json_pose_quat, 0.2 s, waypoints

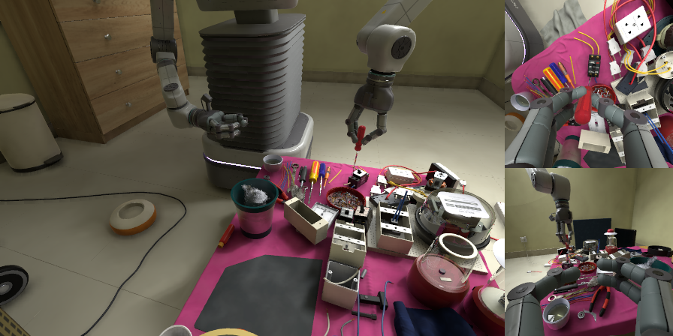R 439 89 445, 17 98 0, 98 -17 0, 21, tips 0 -20 129, 12 18 130, -12 19 130. L 386 417 423, 1 -7 -100, 52 85 -6, 4, tips 0 10 144, 12 -11 145, -12 -11 146. Camera 1080 348 750, -79 -29 -55, -32 95 -4
{"right": {"position": [0.439, 0.089, 0.445], "rotation": [0.455, -0.542, -0.455, -0.541], "gripper": 0.021, "thumb": [0.000, -0.020, 0.129], "index": [0.012, 0.018, 0.130], "middle": [-0.012, 0.019, 0.130]}, "left": {"position": [0.386, 0.417, 0.423], "rotation": [0.013, 0.269, 0.962, -0.035], "gripper": 0.004, "thumb": [0.000, 0.010, 0.144], "index": [0.012, -0.011, 0.145], "middle": [-0.012, -0.011, 0.146]}}

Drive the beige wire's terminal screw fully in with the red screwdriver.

{"right": {"rotation": [0.454, -0.543, -0.455, -0.540], "gripper": 0.022}, "left": {"position": [0.384, 0.417, 0.416], "rotation": [0.009, 0.356, 0.934, -0.037], "gripper": 0.000, "thumb": [0.000, -0.016, 0.129], "index": [0.012, 0.009, 0.136], "middle": [-0.012, 0.010, 0.136]}}
